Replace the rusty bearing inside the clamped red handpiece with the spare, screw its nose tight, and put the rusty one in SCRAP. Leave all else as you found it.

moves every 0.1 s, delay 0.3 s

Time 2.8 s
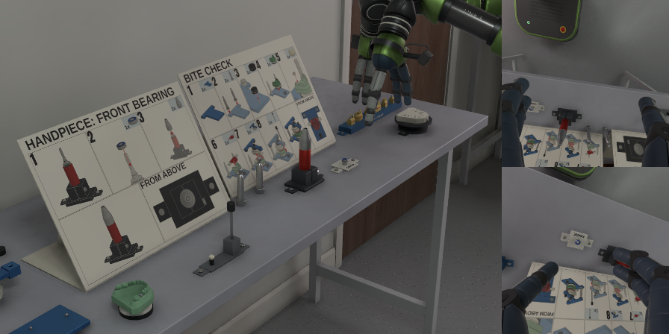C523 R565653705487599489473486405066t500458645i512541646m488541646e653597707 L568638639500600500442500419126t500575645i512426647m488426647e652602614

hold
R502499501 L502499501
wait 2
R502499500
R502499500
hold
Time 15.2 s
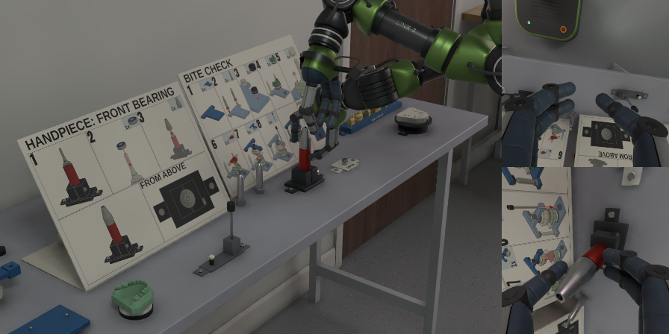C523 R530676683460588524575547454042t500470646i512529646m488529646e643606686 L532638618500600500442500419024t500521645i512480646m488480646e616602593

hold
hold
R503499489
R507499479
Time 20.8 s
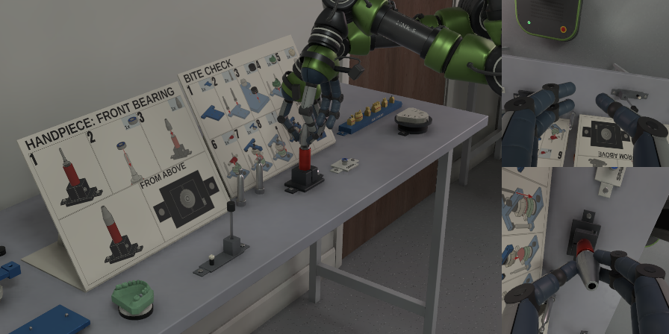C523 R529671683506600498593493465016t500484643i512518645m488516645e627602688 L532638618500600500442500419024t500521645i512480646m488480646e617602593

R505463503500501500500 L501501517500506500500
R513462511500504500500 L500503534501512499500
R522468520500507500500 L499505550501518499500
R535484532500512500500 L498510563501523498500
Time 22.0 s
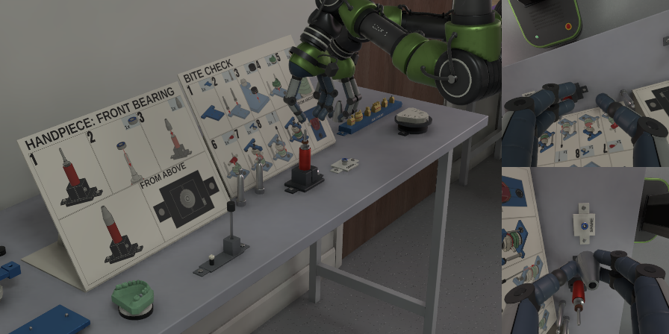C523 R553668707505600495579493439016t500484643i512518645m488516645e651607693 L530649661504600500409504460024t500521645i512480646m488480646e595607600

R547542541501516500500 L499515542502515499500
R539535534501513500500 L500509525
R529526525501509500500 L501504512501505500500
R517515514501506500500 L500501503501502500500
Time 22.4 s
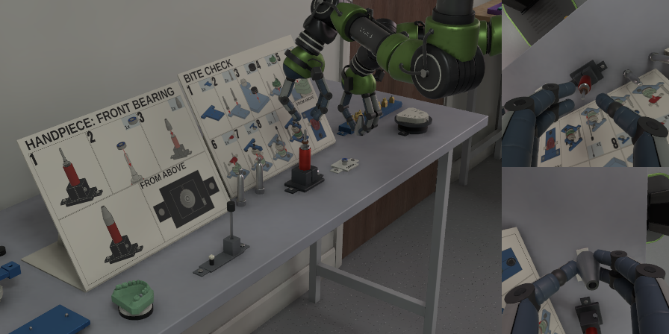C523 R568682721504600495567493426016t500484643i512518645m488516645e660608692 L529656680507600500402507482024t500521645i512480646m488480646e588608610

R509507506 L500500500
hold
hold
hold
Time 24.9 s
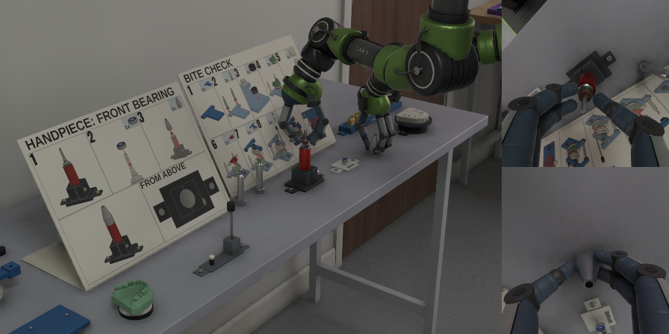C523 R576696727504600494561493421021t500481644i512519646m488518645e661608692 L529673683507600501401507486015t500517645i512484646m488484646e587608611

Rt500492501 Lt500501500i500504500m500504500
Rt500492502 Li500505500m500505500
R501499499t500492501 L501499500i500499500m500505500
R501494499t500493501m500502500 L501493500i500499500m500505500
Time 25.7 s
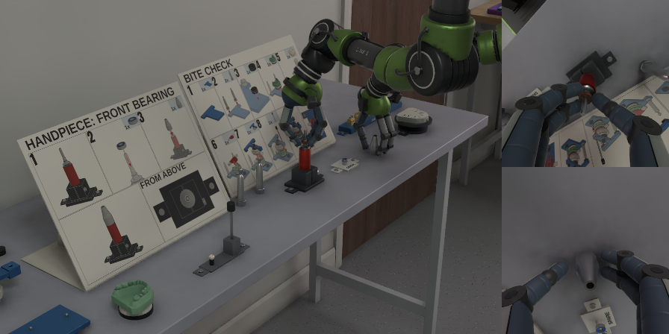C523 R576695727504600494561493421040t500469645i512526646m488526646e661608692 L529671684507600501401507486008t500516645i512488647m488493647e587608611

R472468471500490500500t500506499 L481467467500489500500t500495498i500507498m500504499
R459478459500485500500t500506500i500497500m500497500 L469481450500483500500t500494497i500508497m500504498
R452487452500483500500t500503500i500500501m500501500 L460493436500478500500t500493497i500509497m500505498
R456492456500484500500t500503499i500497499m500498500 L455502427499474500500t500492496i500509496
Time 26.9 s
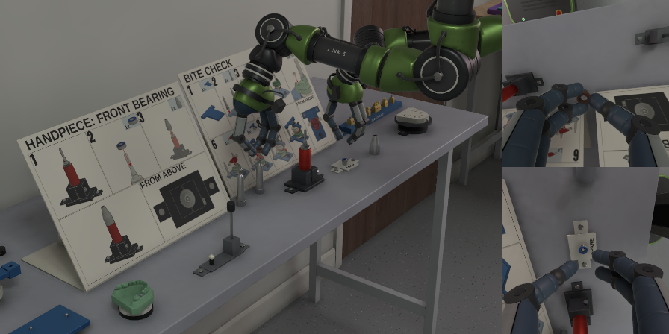C523 R556680707506600495578493438022t500480645i512519646m488520646e651607693 L499661636506600505426508434002t500512644i512489647m488497644e587608609

L493501486499495500500
hold
hold
Li500514493m500500501
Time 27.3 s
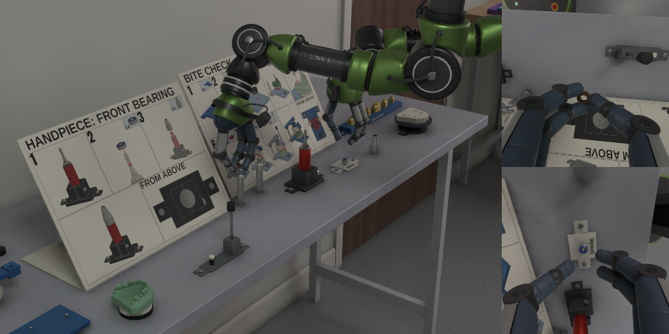C523 R556681707506600495578493438025t500478645i512520646m488521647e651607693 L491662624505600506435507424002t500512644i512489647m488497644e583608610

hold
hold
Li500512494m500501499
R501502500
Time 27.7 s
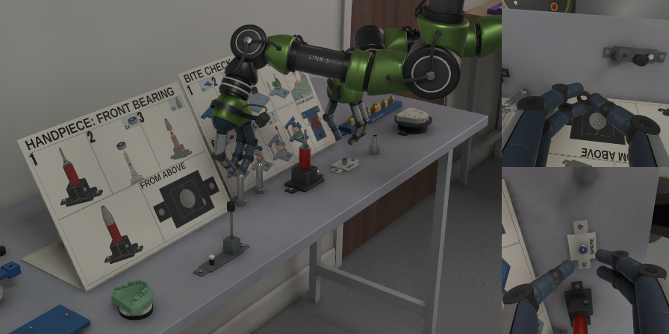C523 R556681708506600495578493438025t500478645i512520646m488521647e651607693 L491662624505600505436507424002t500512644i512489647m488497645e583608610

R500507500
R500516500 Li500514494m500499500
R500525500
R500531500
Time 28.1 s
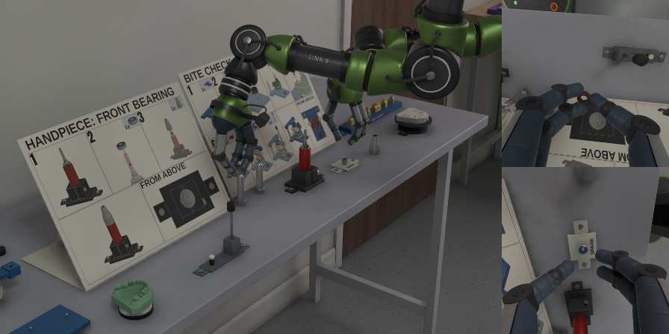C523 R556681708506600495578493438025t500478645i512520646m488521647e651607693 L491662624505600505436507424002t500512644i512489646m488497645e583608610

R500532500
R500527501501500501500t500505500i500496500m500495500
R501520500
R501511500t500505500i500496500m500495500
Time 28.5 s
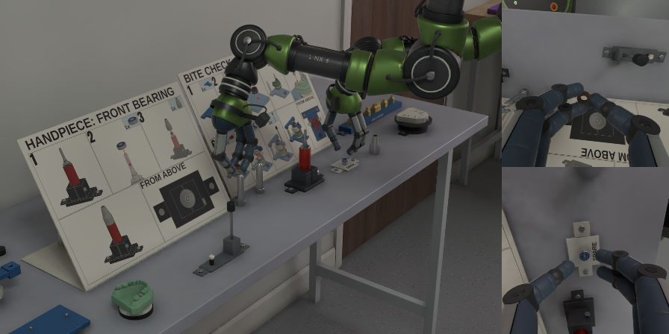C523 R555690708506600495578492438025t500478645i512520646m488521647e648607693 L491662624505600505436507424002t500512644i512489646m488496645e583608610

R501505500t500505500i500496500m500495500
Rt500505500i500496500m500495500
Rt500505500i500496500m500495500
Rt500505500i500496500m500494500
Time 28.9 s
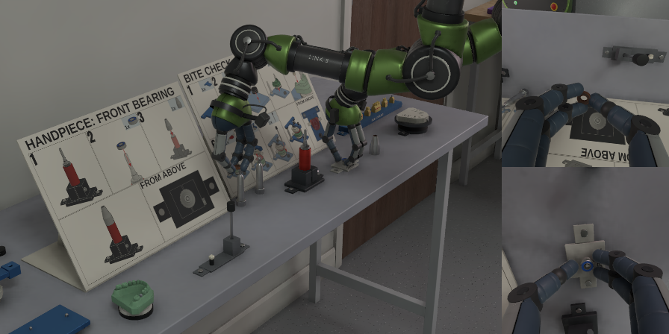C523 R555695708505600496578493438014t500484645i512516646m488515647e647607693 L491662624505600505436507424002t500512644i512489646m488496645e583608610

Rt500501500i500495500m500494500
Rt500503498i500498499m500497498
R502497500t500507496i500495497m500495497
R501490499t500512494i500492496m500493496
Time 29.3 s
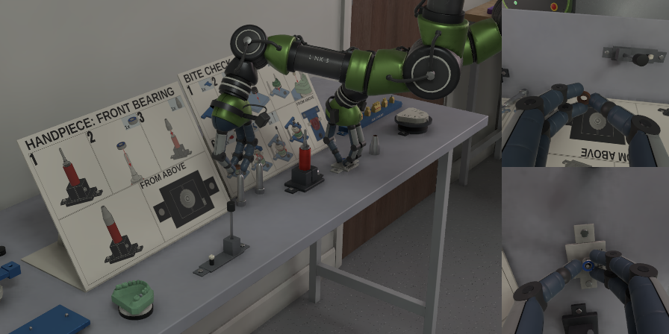C523 R555695708505600496578494438007t500488646i512513647m488511648e647607693 L491662624505600505436507424002t500512644i512489646m488496645e583608610

R498477496500499500500
R492462491500497500500t500510496
R484448484500496500500m500492497
R476439477500494500500
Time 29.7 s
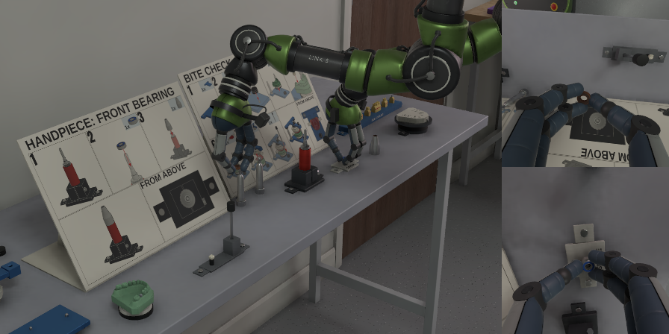C523 R555693707505600496578494438003t500490644i512512646m488510646e647607693 L491662624505600505436507424002t500512644i512489646m488496645e583608610

R469435470500493500500 Li500515494m500499501
R465436466500491499500
R461445462499490499500
R457458458499489499500
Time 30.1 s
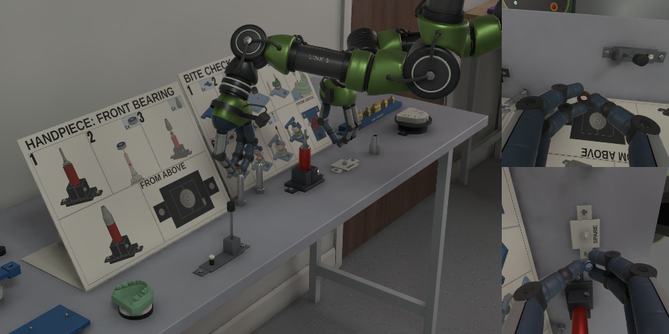C523 R549676702505600497581494442003t500490644i512512646m488510646e646607692 L491662624505600505436507424002t500512644i512489646m488496645e583608610

R459472460499490500500
R465483466500492500500
R476491476500494500500
hold
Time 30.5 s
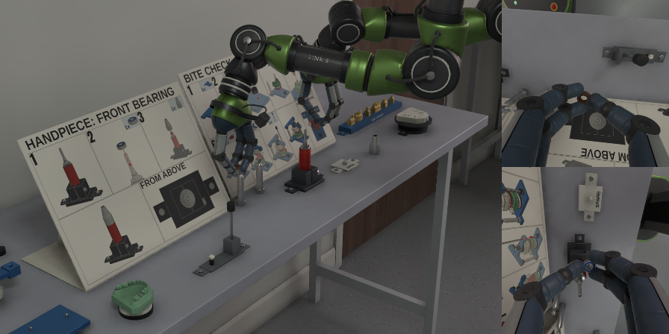C523 R536661690506600497587493452003t500490644i512512646m488510646e634604690 L491662624505600505436507424002t500512644i512489646m488496645e583608610

hold
hold
hold
L501499500
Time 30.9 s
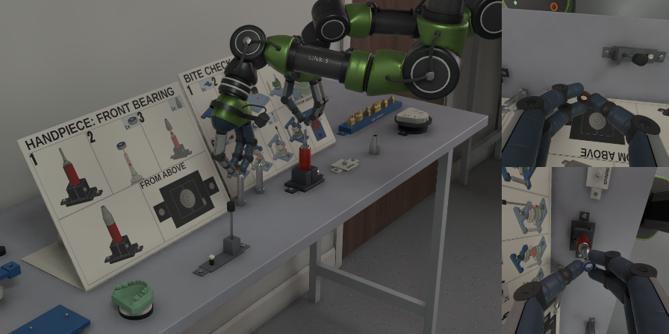C523 R529659684507600497590493456003t500490644i512512646m488510646e627602688 L491662624505600505436507424002t500512644i512489646m488496645e583608610

hold
R501501500 Lt500493498i500514493
R500505500
R500509500
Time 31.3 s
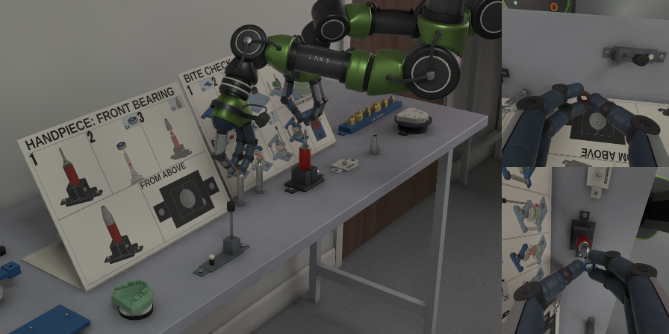C523 R529659684506600497590493456003t500490644i512512646m488510646e627602688 L491662624505600505436507424002t500512644i512489646m488496645e583608610

R500513501
R500516501
R500517500
R501520500
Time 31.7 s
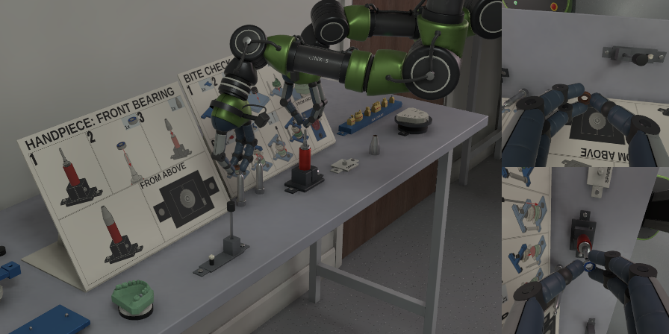C523 R529662684507600497590493456003t500490644i512512646m488510646e627601688 L491662624505600505436507424003t500513645i512490646m488496645e583608610

R501523500
R502523500t500507497i500494498m500494497
R502519500t500500499i500500499m500500498
R502512500t500492501i500506500m500507500
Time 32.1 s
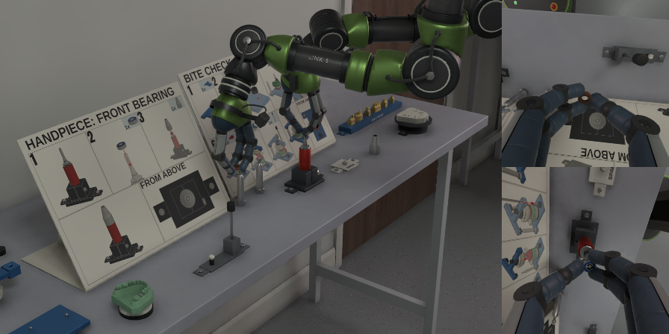C523 R528668684507600497590493456003t500490644i512512646m488510646e626601688 L491662624505600505436507424003t500513645i512491646m488495646e583608610

Rt500489502i500508501m500509501
R501502500t500489502i500508501m500510501
Rt500494501i500504501m500506501
Rt500498500m500502500
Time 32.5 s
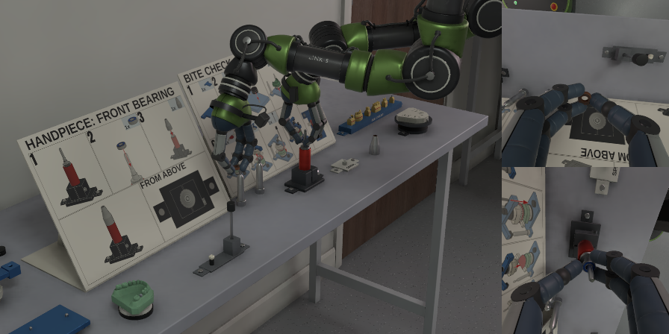C523 R529673684507600497590493456014t500484645i512516646m488515646e626601688 L491662624505600505436507424003t500513645i512491646m488495646e583608610

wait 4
R502500501
hold
hold
R502492501
R502484501
R503470502
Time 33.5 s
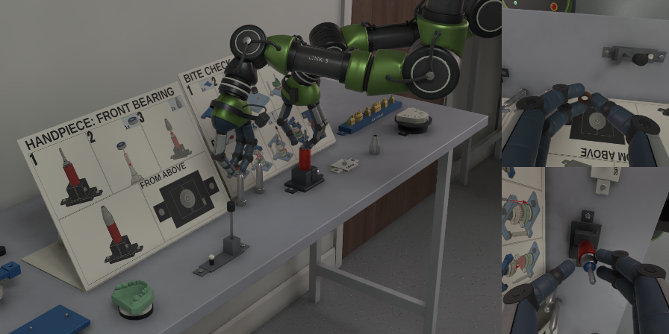C523 R529673684506600497590493456025t500479645i512520647m488520647e626601688 L491662624505600505436507424003t500513645i512491646m488495646e583608610

R506461504500501500500t500496500i500504500m500504500
R516461513500504500500t500492500i500508500m500508500
R527470524500508500500t500493500 Lt500491497i500512495
R542487537500512500500
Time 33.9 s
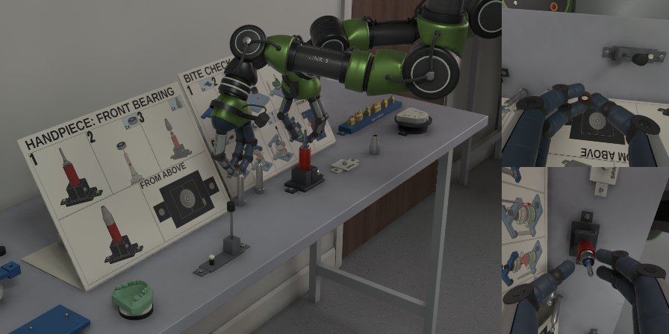C523 R529666684506600497590493456026t500478645i512521647m488521647e627602688 L491662624505600505436507424003t500513645i512491646m488495646e583608610

R552502547500515500500
R559516553500516500500
R562525555500517500500
R562530555500517500500
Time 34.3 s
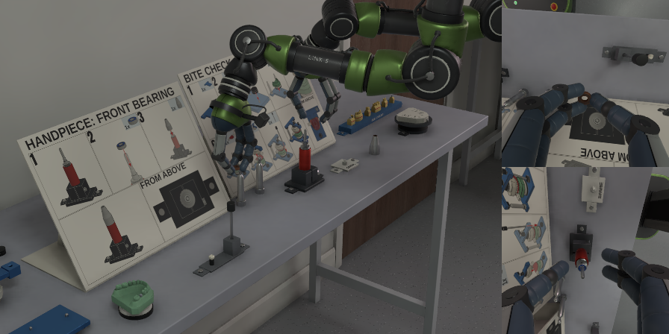C523 R539660694505600496584493447040t500471646i512528647m488528647e638605691 L491662624505600505436507424003t500513645i512490646m488495646e583608610

R562533555500517500500
R560533554500517500500
R558532551501516500500
R548526542501513500500
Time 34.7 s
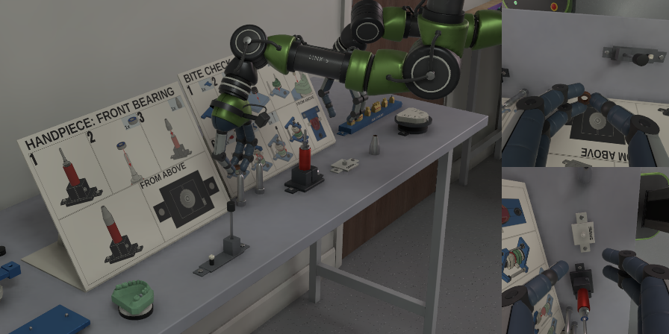C523 R558668711505600495573493432040t500471646i512528647m488528647e654608693 L491662624505600505436507424003t500513645i512490646m488495646e583608610

R537519531501510500500
R522511519
hold
hold
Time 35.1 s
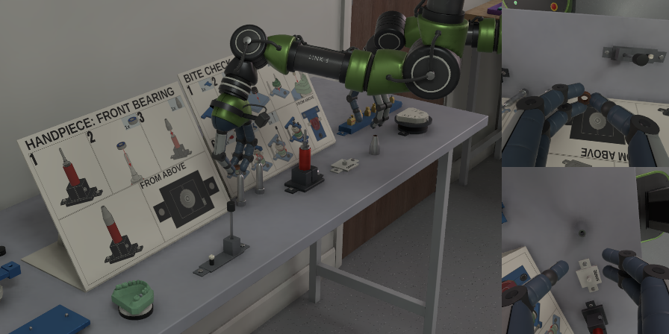C523 R573677725504600494562493422040t500471646i512528647m488528647e665608691 L491662624505600505436507424003t500513645i512490646m488495646e583608610

hold
hold
R502506500
R502514500500500499500
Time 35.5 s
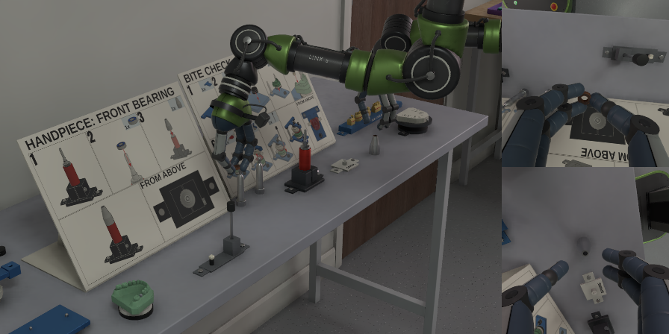C523 R576678727504600494560493421040t500471646i512528647m488528647e666608690 L491662624505600505436507424003t500513645i512490646m488495646e583608610

R503524500
R502532500
R502536499
R501536499t500504500i500495500m500496500
R501528499t500512500i500487500m500488500
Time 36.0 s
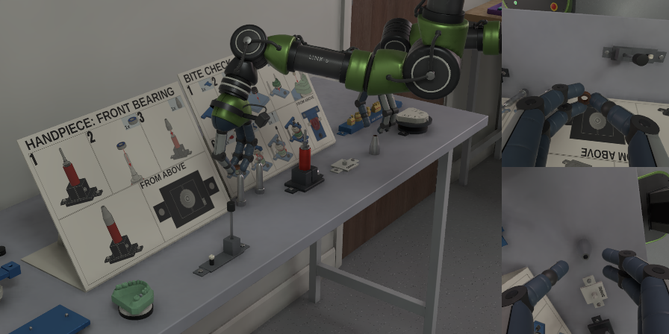C523 R576683727504600494560493420040t500471646i512528647m488528647e665608691 L491662624505600505436507424003t500513645i512490646m488495646e583608610

R502519500t500512500m500488500
R502510500t500503499i500497499m500497499
R501504500t500514495i500488496m500489496
Rt500524488i500481492m500481492
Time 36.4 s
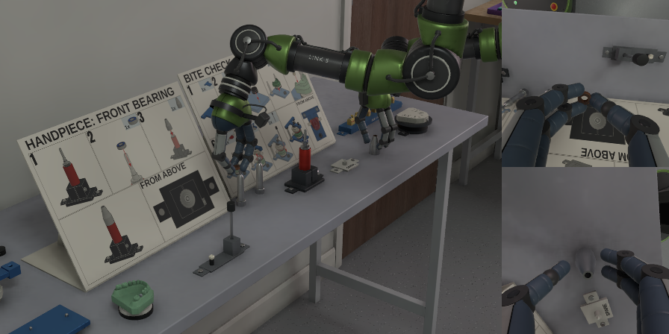C523 R576694727505600494560493421027t500478646i512521647m488522647e662608692 L491662624505600505436507424003t500513645i512490646m488495646e583608610

Rt500531483i500475489m500474489
Ri500476489m500474489
Rt500524488i500480491m500478491
Rt500519492i500483494m500480493
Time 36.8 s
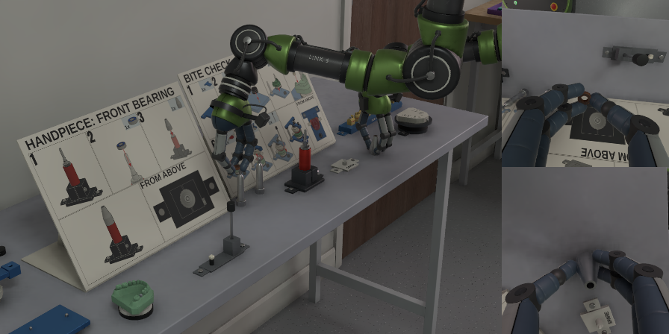C523 R577695727505600494560493421016t500484644i512516646m488518646e662608692 L491662624505600505436507424003t500513645i512490646m488495646e583608610

R501494499i500483493m500480492
R500487498
R494476493500498500500
R486466486500495500500
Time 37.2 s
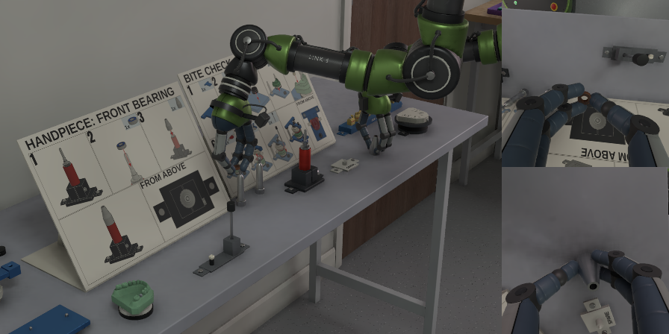C523 R577695727505600494560493421015t500484643i512516646m488518646e662608692 L491662624505600505436507424003t500513645i512490646m488495646e583608610

R475459475500490500500
R464455465500487500500
R455454457500484500500
R450454453500483500500
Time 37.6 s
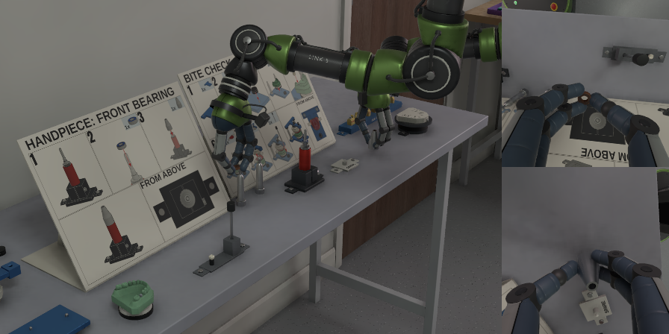C523 R574688725505600495562493422015t500484644i512515646m488518646e662608692 L491662624505600505436507424003t500513645i512490646m488495646e583608610

R449454451500482500500t500523489i500481492m500478491
R448454449499481500500t500526487i500479490m500475489
R448458449499481500500t500521491i500483493m500479492
R448462449499481500500t500519491i500484493m500480492
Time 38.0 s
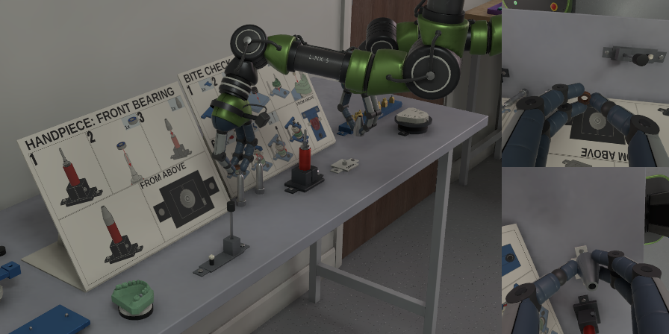C523 R560674713505600496574494433015t500484644i512515646m488518646e654608693 L491662624505600505436507424003t500513645i512490646m488495646e583608610

R449471449499482500500
R451479452499483500500t500521490i500483492m500479491
R459487460499485500500 Lt500491496
R470492470500489501500t500524488i500480491m500477490
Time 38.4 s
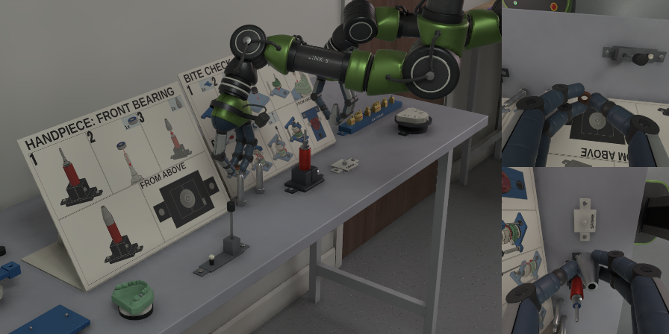C523 R544662697507600497586493450015t500484644i512515646m488518646e640605691 L491662624505600505436507424003t500513645i512490646m488495646e583608610

R483495482500493501500t500527486i500478490m500474488
Rt500526486i500479490
Rt500521491i500483493m500479491
Rt500519492i500484494m500480492
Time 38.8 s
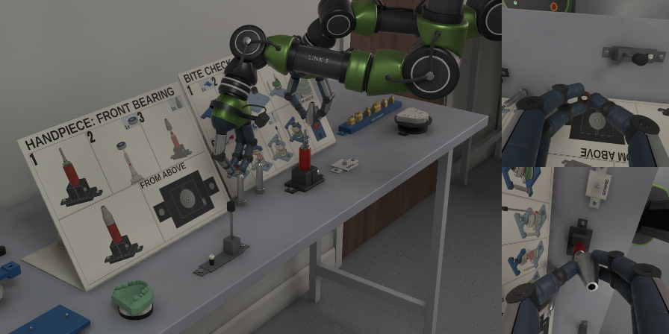C523 R531658685507600498593493464015t500484644i512515646m488518646e629602688 L491662624505600505436507424003t500513645i512490646m488495646e583608610

hold
hold
R500503501499500500500
R500508502
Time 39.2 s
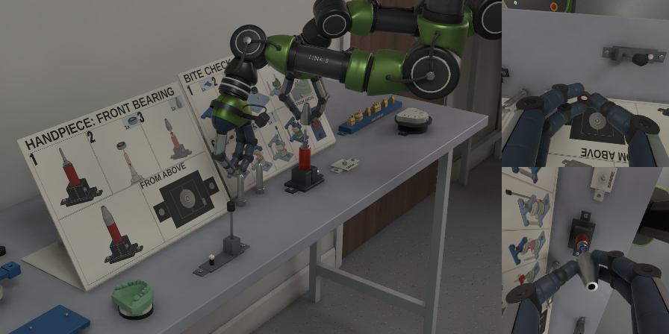C523 R530657683507600498594493466015t500484644i512515646m488518646e628602688 L491662624505600505436507424003t500513644i512490646m488495646e583608610

R500516503
R500522502499500499500
R501526502
R501527501
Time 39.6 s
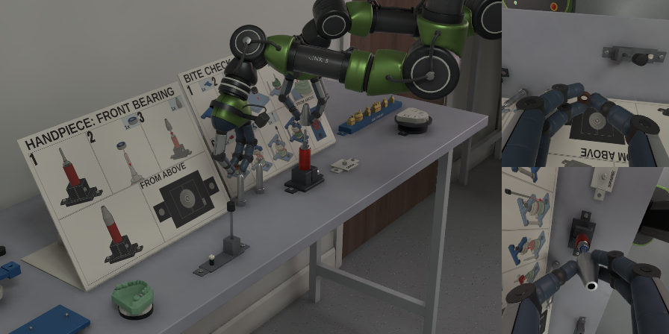C523 R529659684507600498594493466015t500484644i512515646m488518646e628602688 L491662624505600505436507424003t500513644i512490646m488495646e583608610

R501524500
R501520500
R501514500500500501500
R501510500
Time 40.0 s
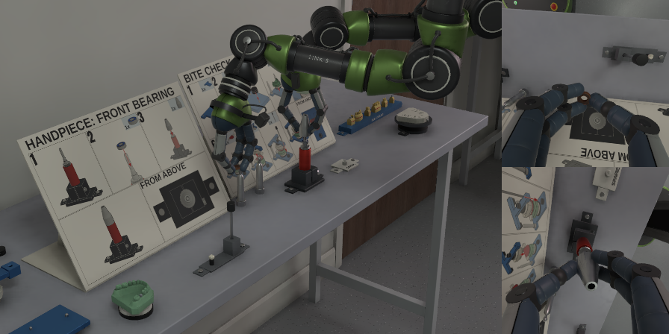C523 R529667684508600497593491466015t500484644i512515646m488518646e627601689 L491662624505600505436507424003t500513644i512490646m488495646e583608610

R501506500
hold
Rt500523489i500481491m500477490
Rt500525487i500478490m500475488
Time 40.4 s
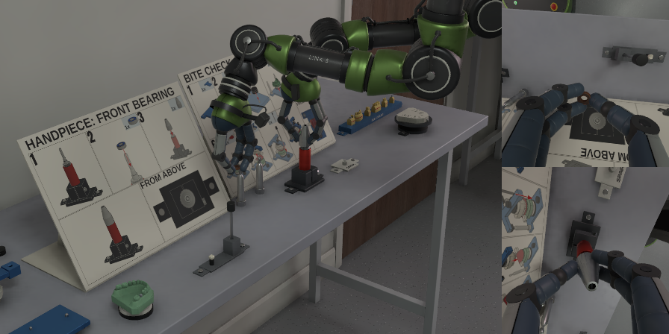C523 R529671684508600497594492466015t500484644i512515646m488518646e626601689 L491662624505600505436507424003t500513644i512490646m488495646e583607610

Rt500527486i500477489m500473487
hold
R502503500500503500500m500472487
R502503501500515501500
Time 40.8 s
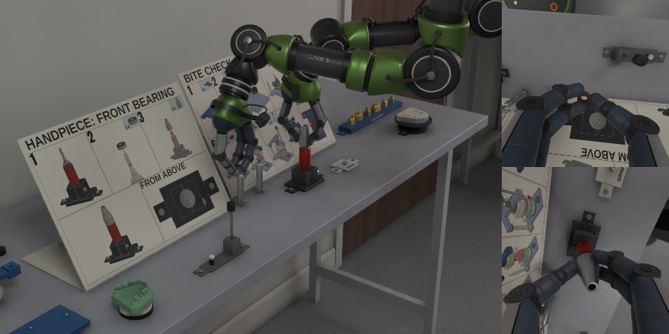C523 R529671684507600497594492466015t500485643i512515646m488518646e626601689 L491662624505600505436507424003t500513644i512490646m488495646e583608610

R503503501501529501500t500521490i500482492m500478491
R503503501501541501500t500507498i500494498m500492498
R503503501501544501500t500499500i500501500m500501500
R503503500502533502500t500498500i500502500m500502500
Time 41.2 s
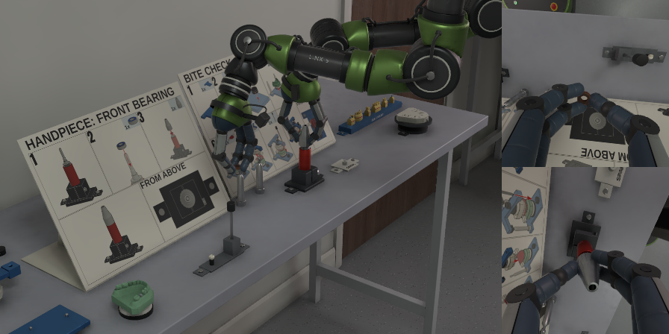C523 R529671684507600496591492459015t500485643i512515646m488518646e626601688 L491662624505600505436507424003t500513644i512490646m488495646e583608610

R503504500504517505500t500497500i500503500m500503500
R503503498509501511500t500496500i500504500m500503500
R504505497514491517500t500489501i500511500m500509500
R505506496519485522500i500512500m500509500
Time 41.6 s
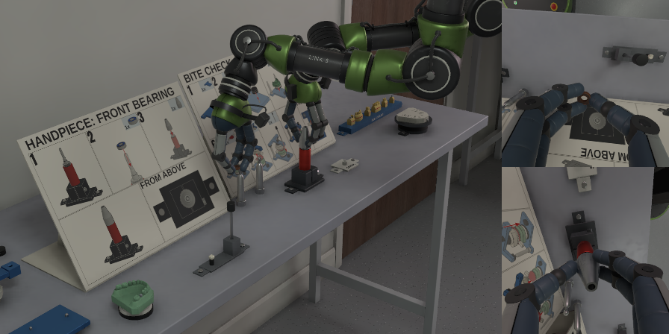C523 R530672684504600495568494427020t500482644i512518646m488521646e624600686 L491662624505600505436507424003t500513644i512490646m488495646e583608610

R505507496522482526500i500509500m500505500
R505508496522481526500i500503500
R506507496519482523500t500498501
R515505499513487516500
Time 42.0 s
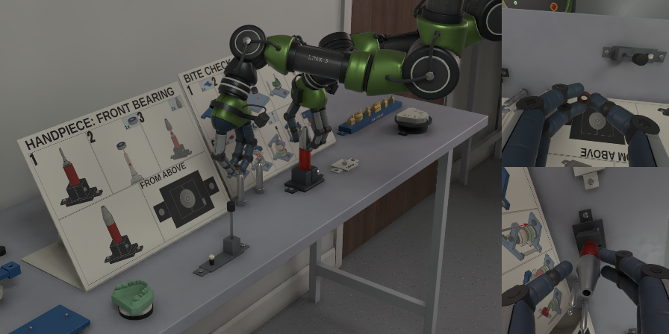C523 R530674684486599509572516433039t500473645i512528646m488529646e634604686 L491662624505600505436507424003t500513644i512490646m488495646e583608610

R525502502
R530501499
R530500493
R522500483
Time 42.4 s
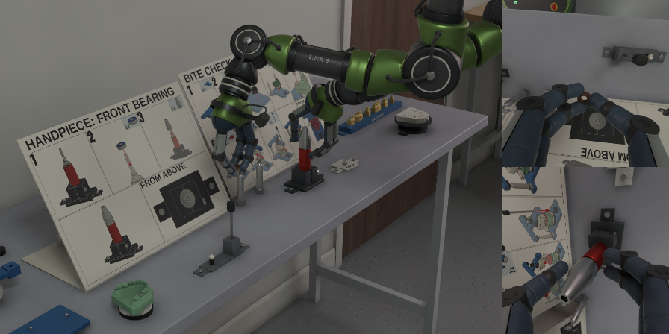C523 R531676683462590523575544452042t500470645i512530646m488529646e645606687 L491662624505600505436507424003t500513644i512490646m488495646e583608610

R512499475t500505499
R497498472
R483498474t500505499
R472499482t500503499
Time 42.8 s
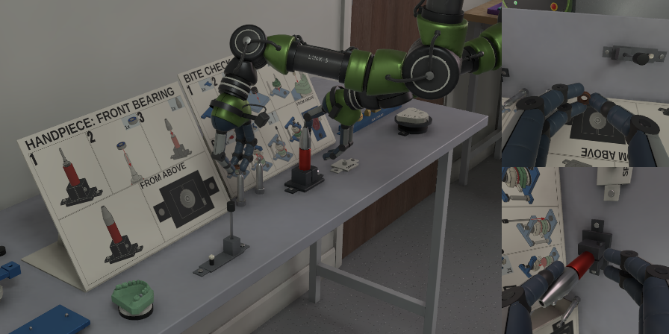C523 R540676683460588524575547453047t500465646i512530646m488529646e652607689 L491662624505600505436507424003t500513644i512490646m488495646e583608610

R470500499t500497501
R477500515t500492502 Li500514494
R488501527t500489503
R505500530t500488502
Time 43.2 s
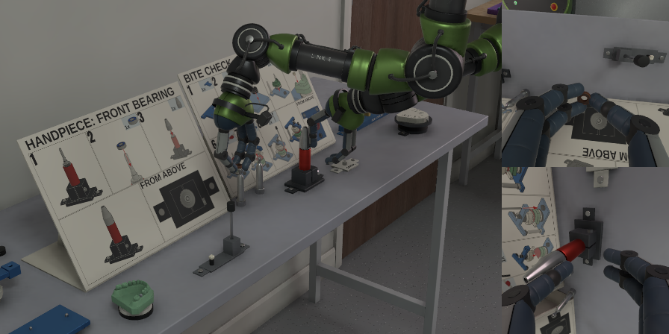C523 R537676675459588524575547453033t500479643i512530646m488529646e646606686 L492661623505600505436507423003t500513644i512490646m488495646e583608610

R519500527t500491501
R527499511500500500500
R528499497
R519499483t500503500
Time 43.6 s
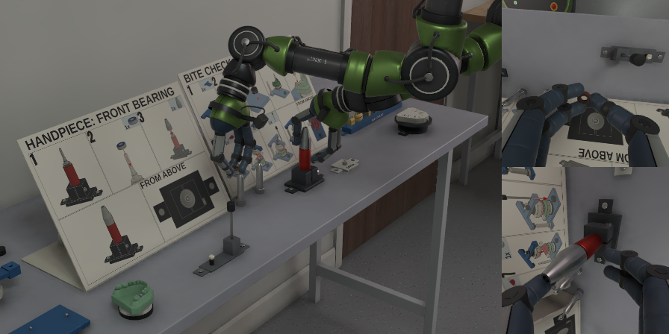C523 R532676682460588524575547454045t500467646i512530646m488529646e647607687 L491662624505600505436507424003t500513644i512490646m488495646e583608610

R509500475
R495499473t500507500
R482499475t500506500
R471499482t500506500
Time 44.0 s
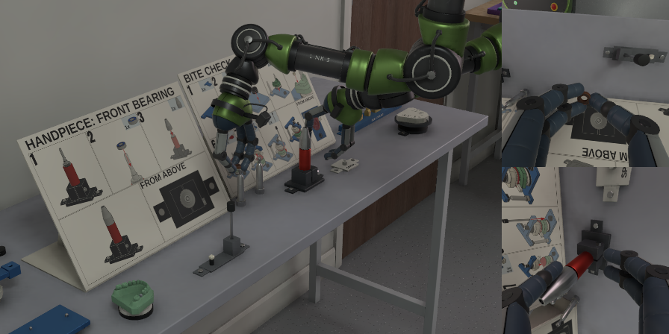C523 R540676682460588524575547453048t500464646i512530646m488529646e652607689 L492661624505600505436507424003t500513644i512490646m488495646e583608610

R465501492
R474501511t500493502
R485501525t500487503
R503501530t500486503
